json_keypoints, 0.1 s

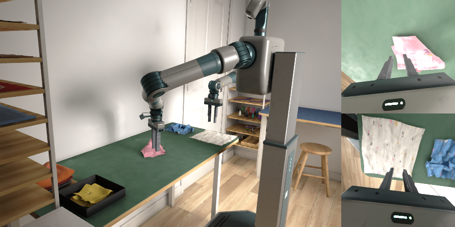R 426 -223 888, 0 1 -100, 100 2 0, 34. L 485 346 828, 1 -1 -100, 91 -41 1, 37. Base. Camera -464 1469 1396, 58 -78 -24, -80 -61 2
{"right": {"points": [426.6, -224.4, 1008.0, 399.5, -223.6, 888.1, 453.3, -222.7, 888.0]}, "left": {"points": [483.6, 346.6, 948.0, 511.0, 334.0, 828.4, 458.8, 357.7, 827.7]}, "base": [0.0, 0.0, 0.000]}

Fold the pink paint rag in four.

{"right": {"points": [426.4, -224.3, 1008.1, 399.2, -223.5, 888.1, 453.0, -222.6, 888.0]}, "left": {"points": [483.4, 346.1, 918.8, 511.3, 333.5, 799.3, 459.1, 357.1, 798.3]}, "base": [0.0, 0.2, 0.000]}
